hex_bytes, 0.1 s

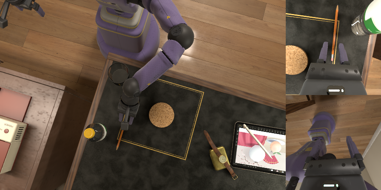R -389 790 398, 0 100 0, -96 0 29, 68. L -65 920 23, -17 81 -56, -96 0 29, 29. Camera 961, 0 99 13, 100 0 0

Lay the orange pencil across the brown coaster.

8008008008008008000007D881284980080080092D
